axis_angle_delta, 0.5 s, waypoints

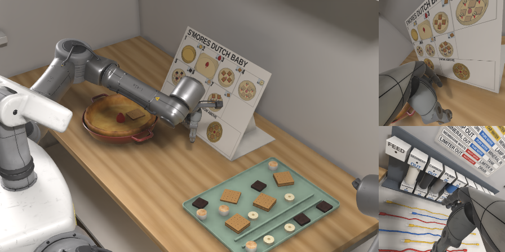R 713 -409 237, 0 0 -100, 97 -26 0, 104, tips 9 -10 133, 25 112 135, 7 113 135, -11 113 131. L 645 372 103, 0 0 -100, -47 -88 0, 37, tips 13 -14 134, 16 -88 135, 7 -47 80, -11 -43 71. Base. Camera -81 -942 1163, 39 72 -57, 87 -48 -1

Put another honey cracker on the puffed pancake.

right position: 0.0 -0.1 0.0; rotation: 1.00 0.02 0.09 0.1
left position: 4.2 -18.8 -0.1; rotation: -0.01 -0.01 -1.00 26.3; gripper: 3.9; thumb: 0.0 0.0 0.0; index: 0.0 -0.1 0.0; middle: 0.0 0.0 0.0; ring: 0.0 0.0 0.0
base: 0.0 0.0 0.0
